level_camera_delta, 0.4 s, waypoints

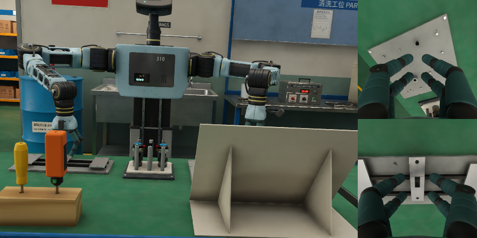R -395 370 1160, 0 100 0, 100 0 3, 39, tips 18 -28 131, 19 27 131, -19 27 131, -19 -27 131. L 273 290 1111, 0 100 0, -37 0 -93, 13, tips 18 15 132, 19 -15 131, -19 -15 131, -19 15 131. Base. Camera 415, 1 19 98, 100 -5 0

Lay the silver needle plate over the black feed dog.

R500528500500499500501t500500500i500501500m500501500r500500500 L500500500500500500499t500500500i500500499m500500500r500500500 B500500500
